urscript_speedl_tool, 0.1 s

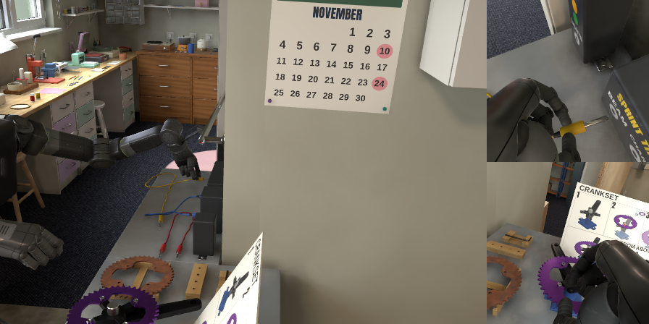R -384 556 842, 37 86 36, 93 -31 -21, 7, tips 17 31 106, 18 62 108, 6 44 74, -10 40 66, -22 39 60. L -144 706 1608, 35 87 -35, -7 -35 -93, 1, tips 17 -35 107, 20 -58 109, 6 -45 62, -10 -43 55, -22 -42 51. Base. Camera 1578, 1 36 93, 100 -4 0

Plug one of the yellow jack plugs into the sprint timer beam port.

speedl(in_tool([0.000, 0.000, 0.000, 0.00, 0.00, 0.00]), a=5) # right
rq_move(237) # right
set_thumb([0.000, 0.000, 0.000]) # right
set_index([0.000, 0.000, 0.000]) # right
set_middle([0.000, 0.000, 0.000]) # right
set_ring([0.000, 0.000, 0.000]) # right
set_little([0.000, 0.000, 0.000]) # right
speedl(in_tool([0.000, -0.004, -0.003, 0.00, 0.00, 0.00]), a=5) # left
rq_move(255) # left
set_thumb([0.000, 0.000, 0.000]) # left
set_index([0.000, 0.000, 0.000]) # left
set_middle([0.000, 0.000, 0.000]) # left
set_ring([0.000, 0.000, 0.000]) # left
set_little([0.000, 0.000, 0.000]) # left
set_base([0.000, 0.000, 0.00])
